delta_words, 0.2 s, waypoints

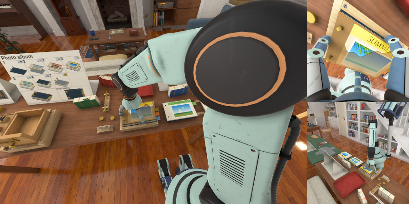R -105 525 297, 0 100 -1, 99 0 17, 139, tips 0 -77 148, 68 38 147, -68 39 147. Base. Head -10 55. Camera 1421, 0 82 57, 100 0 0

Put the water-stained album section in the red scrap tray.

R up 5 tipaway 0 close 15t500508502i488494503m512494504 B500500500
